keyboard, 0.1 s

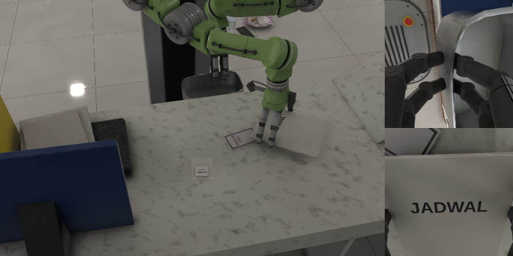R 250 851 799, 11 99 -6, 49 0 87, 126, tips 18 -81 142, 18 80 142, -18 80 142, -18 -81 142. L 101 935 1124, 5 93 -35, 11 -35 -93, 0, tips 18 3 145, 18 -12 144, -18 -9 145, -18 4 145. Camera 1663, 0 73 68, 100 0 0

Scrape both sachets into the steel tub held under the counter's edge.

R> a5 s10 k1 e4 l1 L> thumb 0 1 1
